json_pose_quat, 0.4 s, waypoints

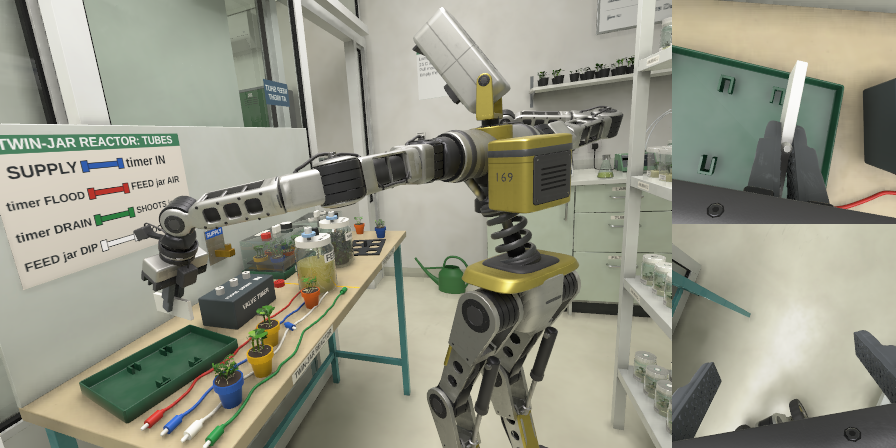R 347 -372 249, 41 -11 -91, -26 -96 0, 110. L 173 800 130, 40 22 -89, 48 -88 0, 7. Base. Camera -611 801 408, 87 -44 -21, -47 -88 -10
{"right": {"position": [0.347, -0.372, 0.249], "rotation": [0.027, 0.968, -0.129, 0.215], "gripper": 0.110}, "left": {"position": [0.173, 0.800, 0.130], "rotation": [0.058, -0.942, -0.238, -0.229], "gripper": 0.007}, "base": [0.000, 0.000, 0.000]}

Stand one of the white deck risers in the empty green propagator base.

{"right": {"position": [0.348, -0.372, 0.249], "rotation": [0.027, 0.968, -0.125, 0.216]}, "left": {"position": [0.169, 0.809, 0.128], "rotation": [0.061, -0.942, -0.239, -0.228], "gripper": 0.000}}
